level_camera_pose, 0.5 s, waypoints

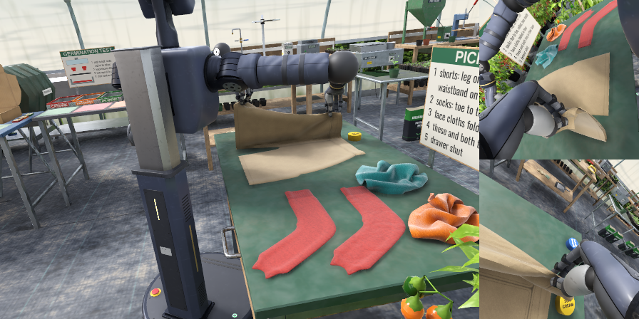R 359 371 1342, 0 100 0, 7 0 100, 1, tips 15 37 125, 21 53 126, 4 53 126, -13 49 122, -27 49 109. L -17 275 1295, 0 100 0, -71 0 70, 0, tips 15 -38 125, 22 -53 126, 5 -52 126, -13 -48 122, -28 -49 110. Base. Camera 1317, -3 38 92, 100 9 0
R590593585500600500507500600001t500500500i500500500m500500500r500500500l500500500 L496569574500600500429500570000t500500500i500500500m500500500r500500500l500500500 B500500500

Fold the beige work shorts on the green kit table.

R590593583500600500507500600000t506542477i498475488m501487493r500499499 L496569570500600500429500570000t506460477i497524488m500513493l500499500
